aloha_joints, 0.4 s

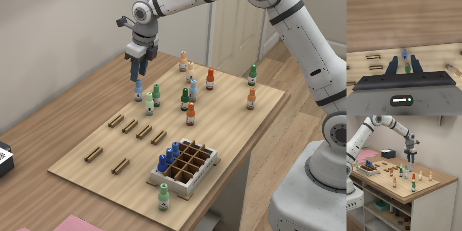R joints -2 36 84 0 51 -1, 699 23 106, 15 1 -99, 4 -100 0, 36. Torso joints 405. Camera -103 1093 894, 43 -69 -58, -84 -55 3
[-0.036, 0.624, 1.465, 0.005, 0.899, -0.011, 0.33, 0.405]

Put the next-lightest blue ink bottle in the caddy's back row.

[-0.034, 0.640, 1.473, 0.004, 0.874, -0.012, 0.33, 0.405]
